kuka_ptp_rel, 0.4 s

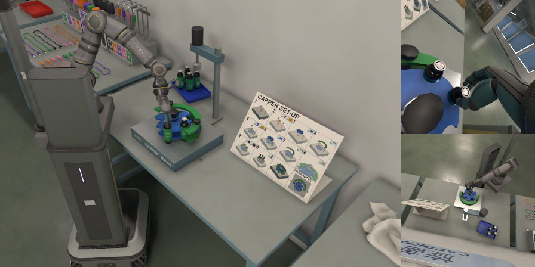R joints 46 24 -56 119 -26 39 91, -83 -374 176, -1 2 -100, -99 -17 1, 28, tips 13 19 104, 21 59 105, 6 60 105. Torso joints 586. Base. Camera -1281 -448 1082, 77 -5 -63, -5 -100 1

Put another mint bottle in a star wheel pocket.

PTP_REL {A1 -10.95, A2 -6.57, A3 -2.16, A4 0.03, A5 -4.34, A6 7.22, A7 3.28}
GRIP(30.6)
SET_thumb({thumb_x -0.1, thumb_y -1.1, thumb_z 0.0})
SET_middle({middle_x -1.0, middle_y 1.6, middle_z 0.1})
